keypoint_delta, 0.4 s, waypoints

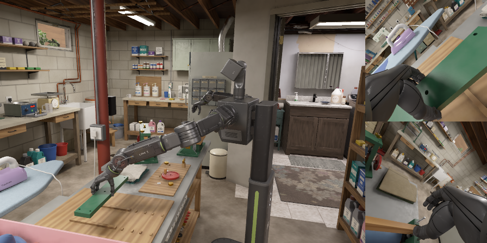R 120 363 2134, -13 98 15, -76 -20 62, 44, tips 12 11 105, 18 67 105, 4 67 105, -11 68 102, -23 70 92. L -337 547 1046, 0 100 0, 97 0 -24, 62, tips 12 -3 105, 17 -77 105, 3 -78 105, -10 -78 102, -24 -74 91. Base. Camera 667, 0 20 98, 100 -2 0

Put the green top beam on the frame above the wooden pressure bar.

R501501502497500503504501497t500500500i500501500m500499499r500500500l500500500 L501497502485499503514499496t502459492i500523499m500511499r500506500l500500500 B506450500
